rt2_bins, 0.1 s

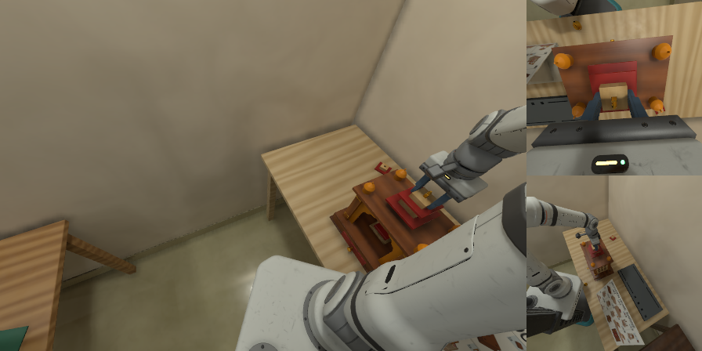R 380 -177 338, 0 0 -100, 79 62 0, 45. Base. Camera -5 169 819, 57 15 -81, 26 -97 0

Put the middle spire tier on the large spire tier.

0 128 128 125 128 128 128 174 128 128 128
